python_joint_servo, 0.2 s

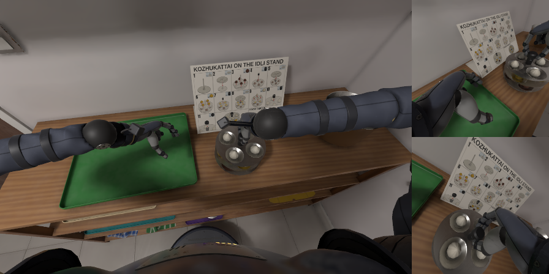R joints 91 48 -109 132 40 -80 101, 451 -157 162, -1 1 -100, 99 -12 -1, 27, tips 15 26 124, 24 68 125, 7 68 125, -10 42 56, -22 42 51. L joints 70 62 -93 125 53 -34 68, 441 103 152, -15 -48 -86, -95 31 0, 76, tips 15 -1 124, 24 -92 125, 6 -92 125, -10 -40 66, -21 -39 60. Torso joints 800. Base. Head -3 55. Camera 122 -5 641, 57 -3 -82, -6 -100 0
right.servo_j([1.589, 0.840, -1.911, 2.310, 0.705, -1.392, 1.759])
right.gripper.move(0.027)
right.move_thumb(0.015, 0.026, 0.124)
right.move_index(0.024, 0.068, 0.125)
right.move_middle(0.007, 0.068, 0.125)
right.move_ring(-0.010, 0.042, 0.056)
right.move_little(-0.022, 0.042, 0.051)
left.servo_j([1.216, 1.086, -1.620, 2.182, 0.917, -0.598, 1.185])
left.gripper.move(0.076)
left.move_thumb(0.015, -0.001, 0.124)
left.move_index(0.024, -0.092, 0.125)
left.move_middle(0.006, -0.092, 0.125)
left.move_ring(-0.010, -0.040, 0.066)
left.move_little(-0.021, -0.039, 0.060)
torso.move(0.800)
base.move(0.000, 0.000, 0.000)
head.move(-0.060, 0.960)

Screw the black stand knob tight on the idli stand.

right.servo_j([1.534, 0.672, -1.839, 2.234, 0.830, -1.733, 2.175])
right.gripper.move(0.012)
right.move_thumb(0.018, 0.040, 0.120)
right.move_index(0.023, 0.062, 0.123)
right.move_middle(0.006, 0.061, 0.123)
right.move_ring(-0.011, 0.043, 0.056)
right.move_little(-0.021, 0.042, 0.051)
left.servo_j([1.213, 1.086, -1.620, 2.181, 0.915, -0.596, 1.186])
torso.move(0.801)
